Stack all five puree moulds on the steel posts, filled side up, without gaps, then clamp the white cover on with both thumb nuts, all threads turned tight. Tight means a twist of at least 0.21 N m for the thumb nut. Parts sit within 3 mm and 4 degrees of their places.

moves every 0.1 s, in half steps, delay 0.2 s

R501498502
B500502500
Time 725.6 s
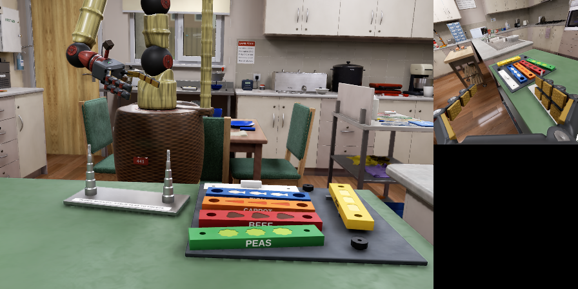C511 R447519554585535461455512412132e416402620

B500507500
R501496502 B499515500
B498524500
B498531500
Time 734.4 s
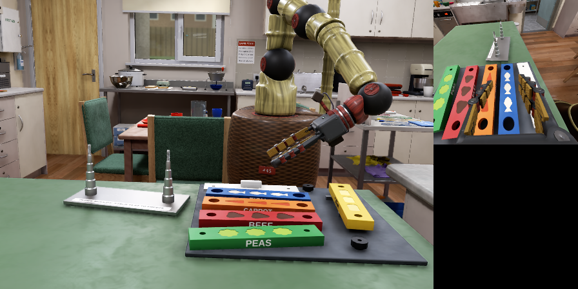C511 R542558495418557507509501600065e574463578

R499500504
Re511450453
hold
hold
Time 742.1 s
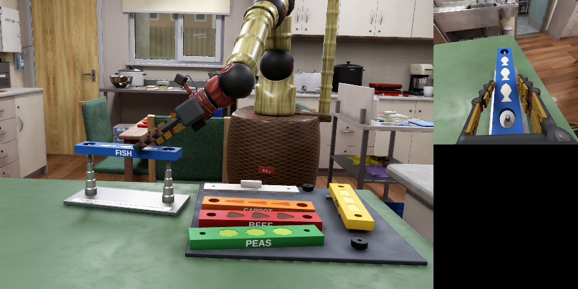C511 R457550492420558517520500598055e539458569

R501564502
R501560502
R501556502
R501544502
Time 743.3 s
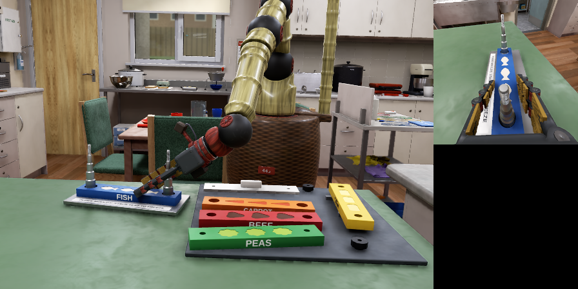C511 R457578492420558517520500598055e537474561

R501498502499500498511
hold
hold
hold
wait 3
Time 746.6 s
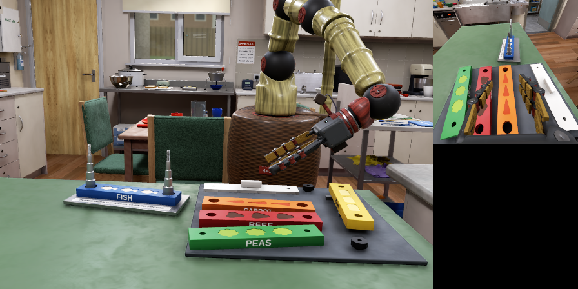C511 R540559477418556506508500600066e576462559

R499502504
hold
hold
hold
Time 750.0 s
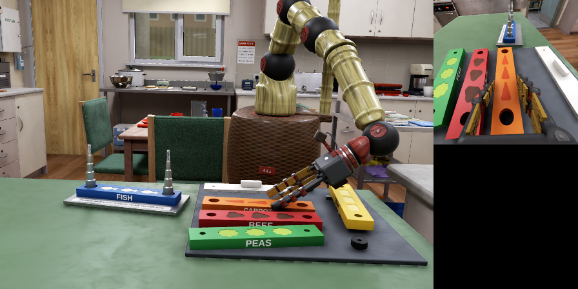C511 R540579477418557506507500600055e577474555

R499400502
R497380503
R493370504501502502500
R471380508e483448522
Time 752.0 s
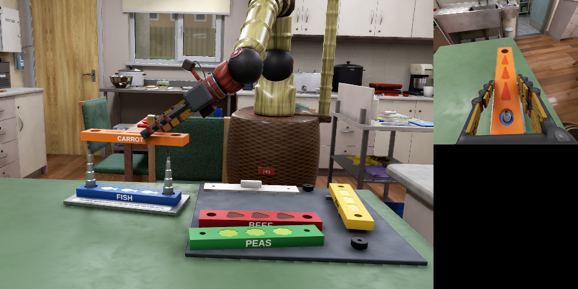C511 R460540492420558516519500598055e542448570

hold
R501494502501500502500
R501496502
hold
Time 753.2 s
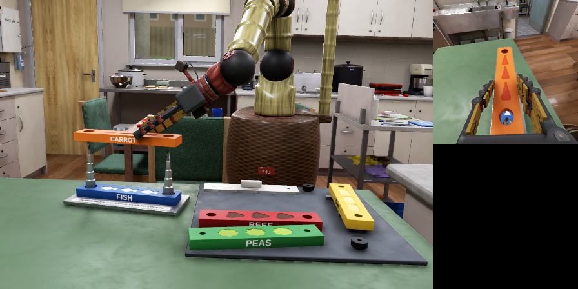C511 R457541492420558516519500598055e540449570

hold
R499518504
R499540502
R501562502
R500564500
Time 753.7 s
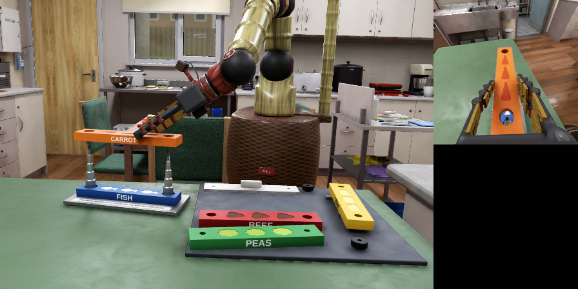C511 R457541492420558516519500598055e540450569

R501566504
R501564504
R501562504
R501558502
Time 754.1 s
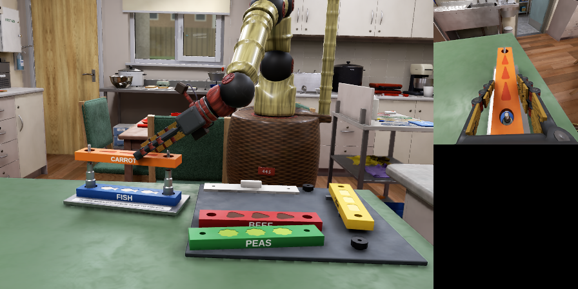C511 R457555492420558516520500598055e539457565

R501546502
R501534502
R501524504
R501520504
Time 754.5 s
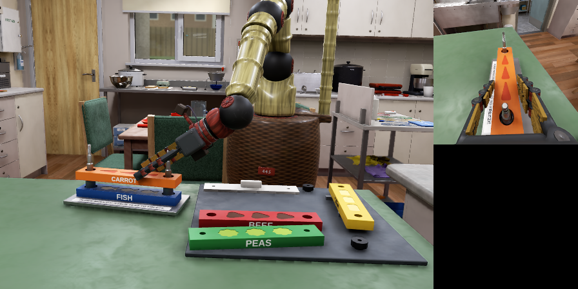C511 R457568492420558516520500598055e537464562

R501512502
hold
Re501516502
hold
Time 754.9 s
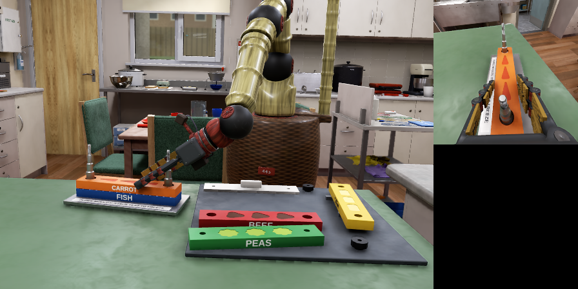C511 R457573492420557516519500598055e537467560

hold
hold
R501498502499500498511
hold
hold
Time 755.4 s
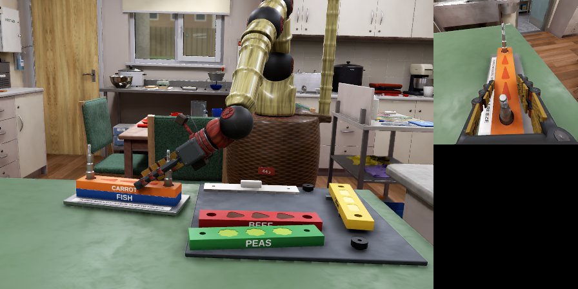C511 R457573492420557516519500598055e537468561

hold
hold
hold
hold
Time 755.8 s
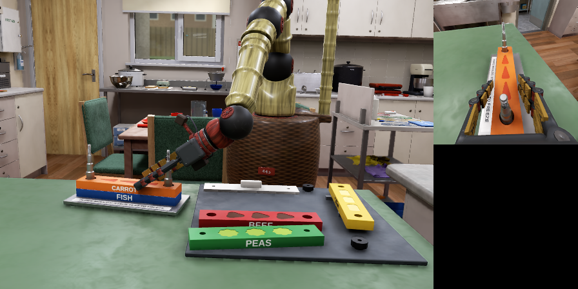C511 R457573492420558516519500598066e537468561

hold
R499472502
R499444502
R501408502e507458517
R505390503e511454524
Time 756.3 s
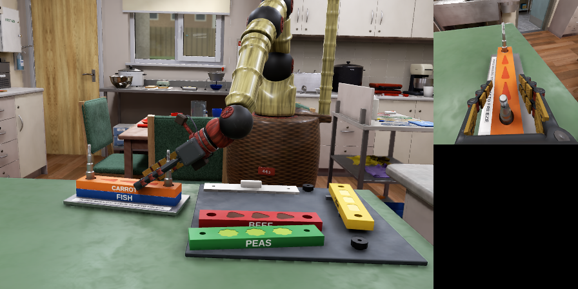C511 R457572492420558516519500598066e537467561

R519378494
R539384484501498502500
R574422468501494502500
R603460453501492502500
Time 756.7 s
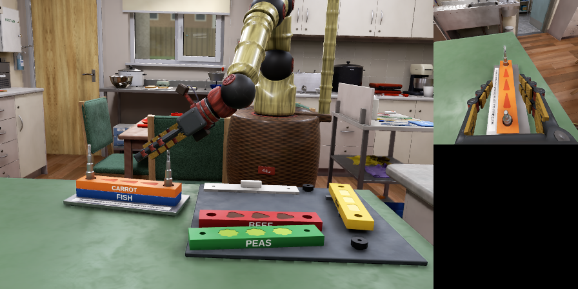C511 R459551492420558515519501598066e540456567

R620490446502492501500
R623500443501492502500
R622510446500492500500
R622514446500492500500
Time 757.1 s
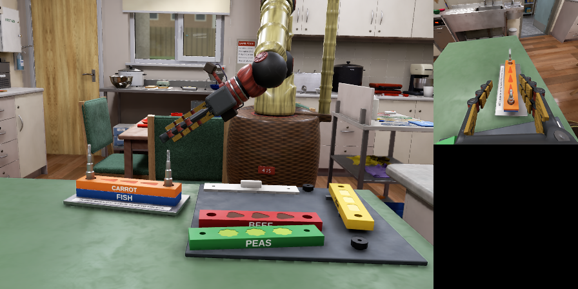C511 R480541483418557511513500599066e551451565

R620520448500492500500
R618524447500490500500
R616528447500490500500
R616532449500490500500
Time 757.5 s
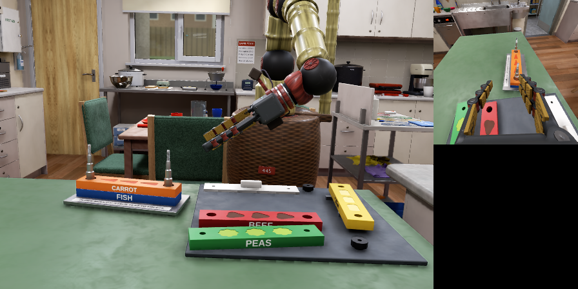C511 R502544473418556507509500600066e559454560

R615536450498492501500
R607542452498492501500
R579548464498494501500
R552550479500494500500
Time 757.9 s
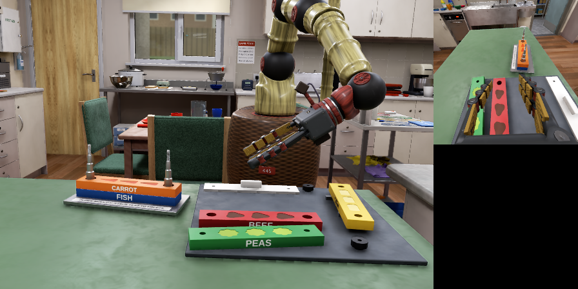C511 R529552461417555502502500600066e573464551

R522538491
R506522500
R499506502
hold
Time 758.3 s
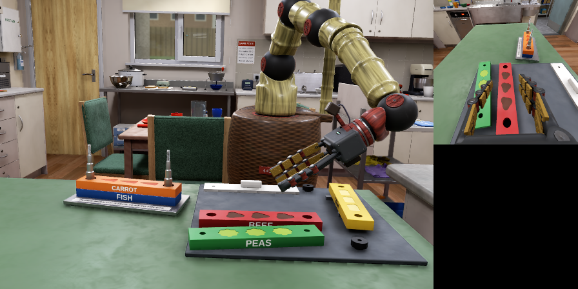C511 R539561457416555499499500600066e577471548

hold
hold
hold
hold
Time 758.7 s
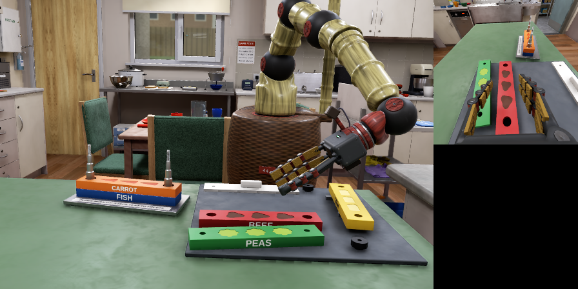C511 R539562457416555499499500600066e577471548

hold
R497496503
hold
R497496503
Re499524502
Re499524502
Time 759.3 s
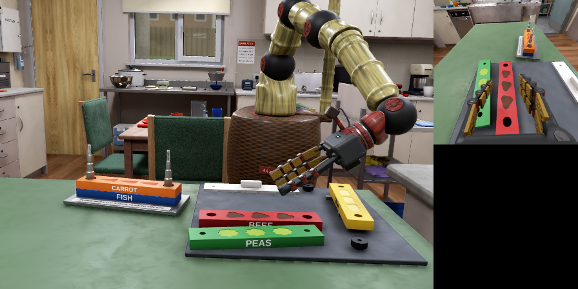C511 R539562457417555499499500600066e577471548

hold
R499498502
R497516503
R497540505
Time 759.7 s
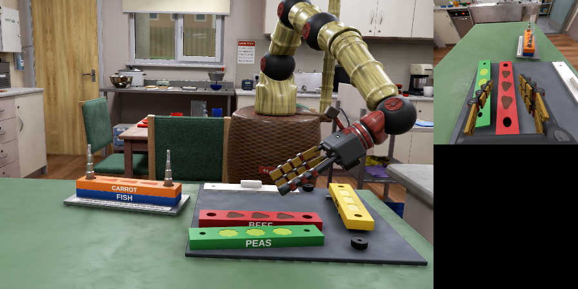C511 R539562457417555499499500600066e577472548

R497562505
R499568502
R499558502
R497540505
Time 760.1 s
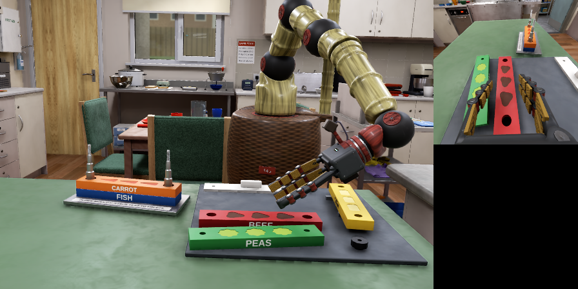C511 R539573457417555499499500600066e578479546

R499516504
R499502504
hold
R499496502500500500478
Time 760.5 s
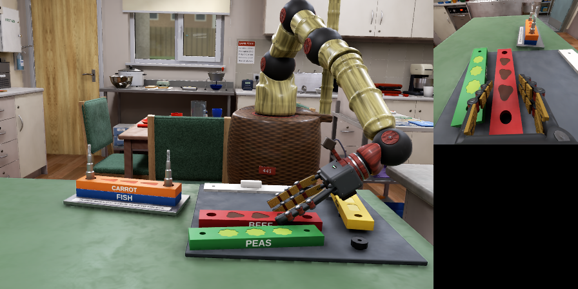C511 R539579457416555499499500600066e578483545

hold
hold
hold
hold
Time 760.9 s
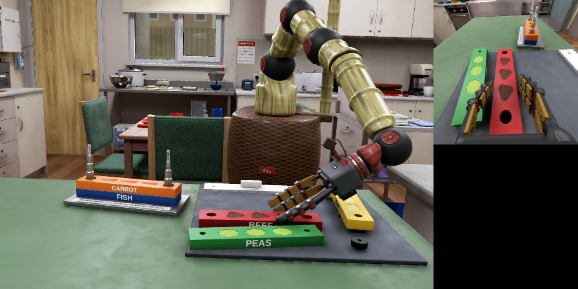C511 R539579457416555499499500600066e578483545

hold
hold
hold
hold
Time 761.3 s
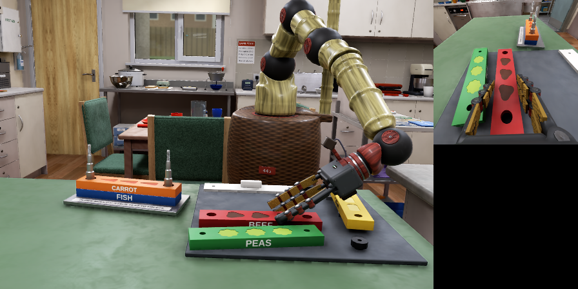C511 R539579457416555499499500600055e578483545

hold
hold
hold
R497472505e499500502
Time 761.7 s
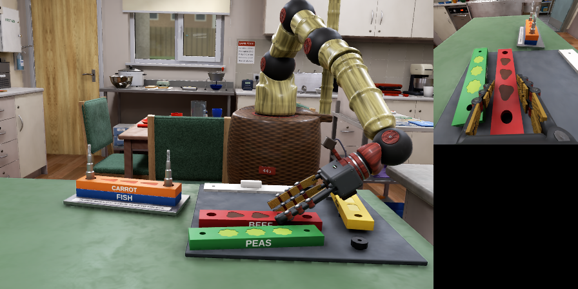C511 R539579457416555499499500600055e578483545

R493444506
R483404507498502499500
R471384515
R451378525500504500500
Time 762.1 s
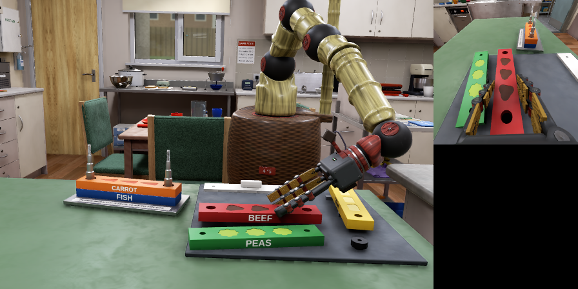C511 R538572457417555499498500600055e577480547

R433384534501506502500
R412402542501508502500e458446527
R398420549501510502500e453460532
R383450555501510502500
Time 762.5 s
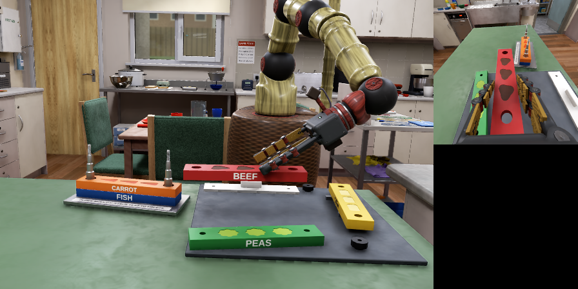C511 R525548463417556501502501600055e570460556

R378474559501510502500
R374490560501510502500
R374492560501510502500
R374492560501510502500
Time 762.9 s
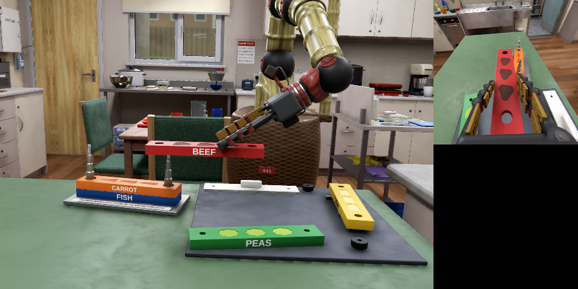C511 R501541474417556506508501600055e559453563

R376492561501510502500
R376490559501510502500
R379490558501510502500
R398492549501508502500
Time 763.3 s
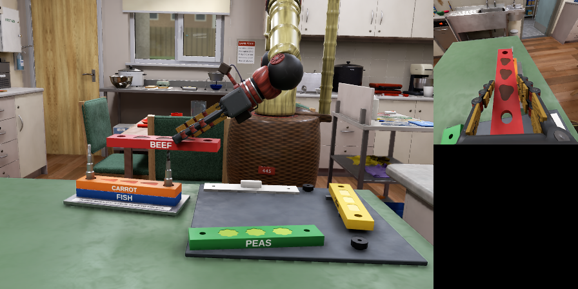C511 R475541485418555512515500599055e548450567

R420496540501506502500
R451500525
R475500514
R493500504
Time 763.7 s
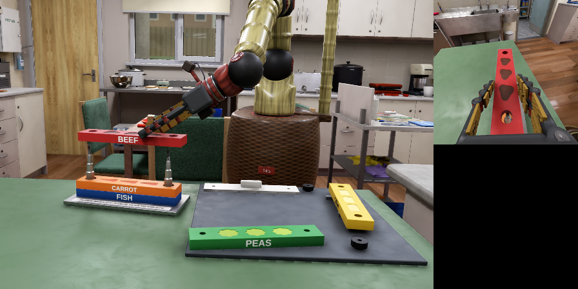C511 R459540492418555516519500598055e542449569

hold
hold
hold
hold
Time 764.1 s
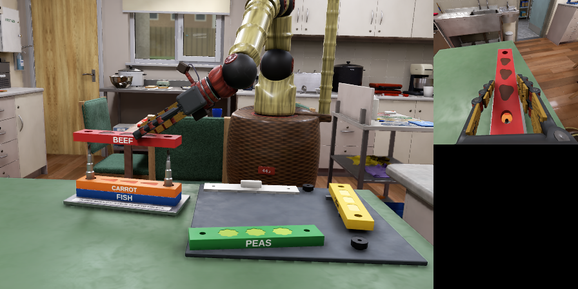C511 R457541492418555516519500598055e540450569

hold
hold
R502496501
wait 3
R501520504498502501500
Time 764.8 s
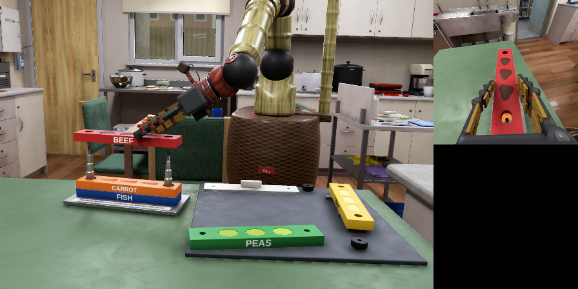C511 R457541492418555516519500598055e540450569

R502542501
R502564501
R500566500
R501568504
R501562504
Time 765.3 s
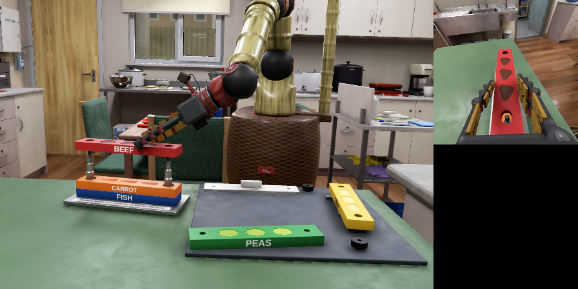C511 R458548492418555517520501598055e539454566

R501548504
R501536502
R501526502
R501530504
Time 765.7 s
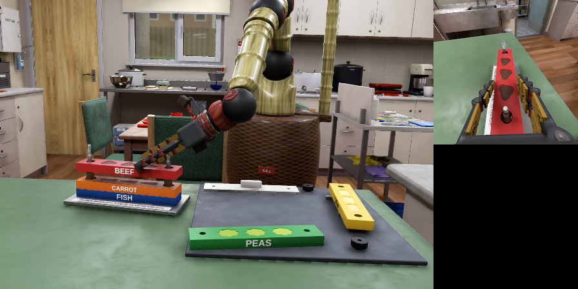C511 R457562492418555516520501598055e538462562

R501516502
hold
hold
R501496502500500500500
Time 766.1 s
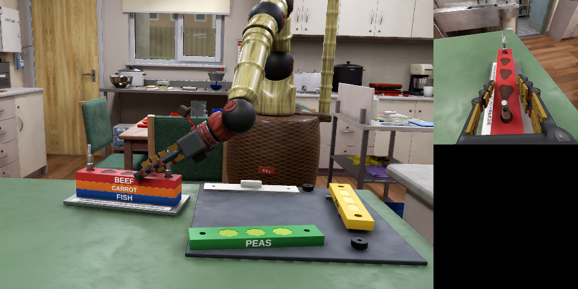C511 R457567492418555516520500598055e538464561

hold
hold
hold
hold
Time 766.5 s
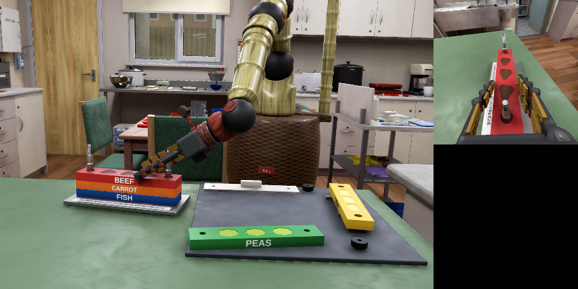C511 R457567492418555517520500598055e538464561

hold
hold
hold
R501496502500500500511
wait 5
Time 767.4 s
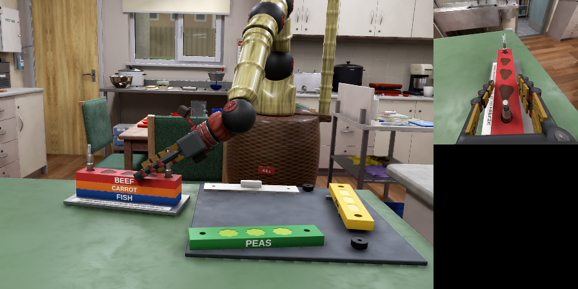C511 R457567492418555517520500598064e538464561

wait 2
R501474504498500499500
R501446504
R503406503
R512390505500496500504
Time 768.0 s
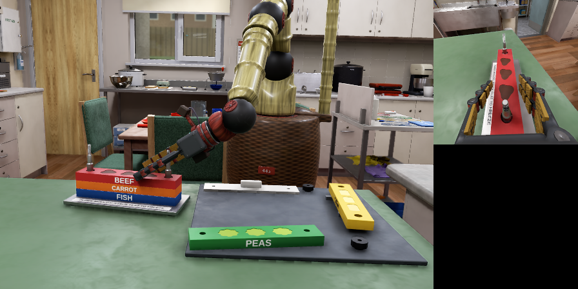C511 R458566492418555516520500598066e538464561

R546394501500482500500
R585420500502468499500
R617454501502458499500
R631482499500454500500
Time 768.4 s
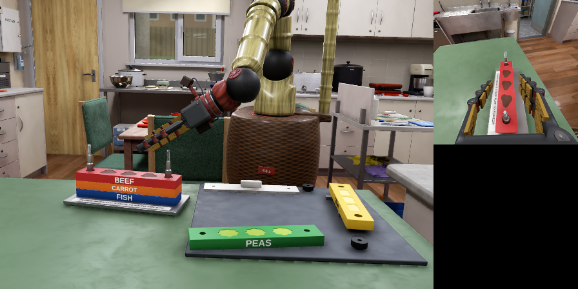C511 R463545492417555509511501599066e545446573

R637500498500452500500
R635502498500450500500
R635504498502448499500
R635506500502448499500
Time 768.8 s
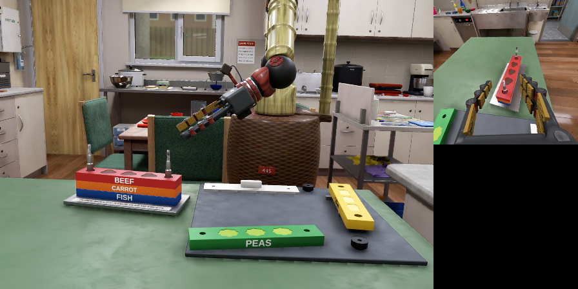C511 R487541492418555485483501599070e553439586

R637508498499450498500
R637512498499450498500
R637514498501450498500
R637514499501448498500
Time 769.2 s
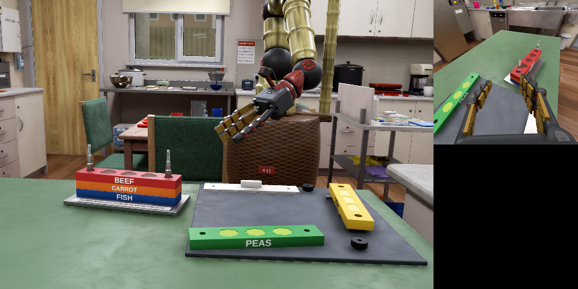C511 R514542493428554458450500586070e561435600

R637514499499448498500
R637516499499448498500
R639518497499448498500
R639518497501448498500
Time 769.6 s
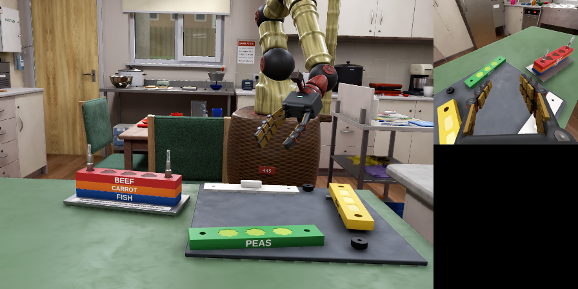C511 R542545493447555436423500564070e564434611

R637520499502448499500
R629524500500450500500
R602538501499460498500
R569546501499472498500
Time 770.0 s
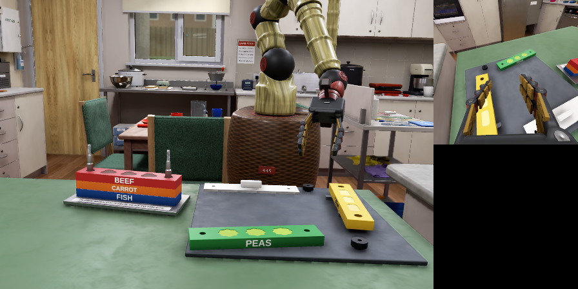C511 R570549493472555422406500534070e566433613

R535538500
R513522500499494498500
R502506501
hold
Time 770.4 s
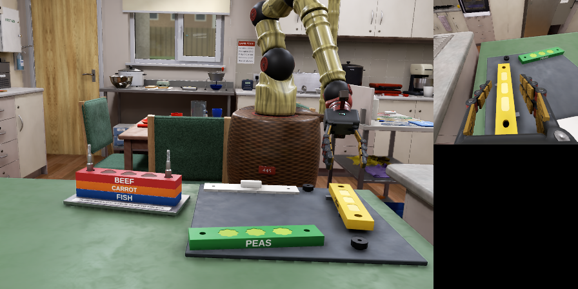C511 R586558493488555417401500514070e569435608

R499496502
hold
hold
hold
